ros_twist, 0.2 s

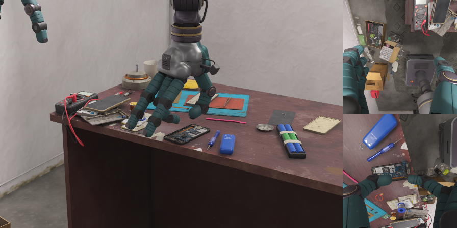R 845 -154 61, -1 0 -100, -95 31 0, 41, tips 0 -36 208, 37 163 208, 0 33 210, -37 163 208. L 737 390 277, 0 0 -100, 0 -100 0, 202, tips 0 120 232, 37 -117 234, 0 -117 234, -37 -117 234. Camera -418 -849 612, 81 47 -35, 51 -86 2

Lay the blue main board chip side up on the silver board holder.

right_twist: {linear: {x: -0.006, y: -0.003, z: -0.117}, angular: {x: 0.00, y: 0.00, z: 0.00}}
right_gripper: {position: 0.041}
right_thumb: {thumb_x: 0.000, thumb_y: 0.000, thumb_z: 0.000}
right_index: {index_x: 0.000, index_y: 0.000, index_z: 0.000}
right_middle: {middle_x: 0.000, middle_y: 0.000, middle_z: 0.000}
right_ring: {ring_x: 0.000, ring_y: 0.000, ring_z: 0.000}
left_twist: {linear: {x: 0.000, y: 0.000, z: 0.000}, angular: {x: 0.00, y: 0.00, z: 0.00}}
left_gripper: {position: 0.202}
left_thumb: {thumb_x: 0.000, thumb_y: 0.000, thumb_z: 0.000}
left_index: {index_x: 0.000, index_y: 0.000, index_z: 0.000}
left_middle: {middle_x: 0.000, middle_y: 0.000, middle_z: 0.000}
left_ring: {ring_x: 0.000, ring_y: 0.000, ring_z: 0.000}
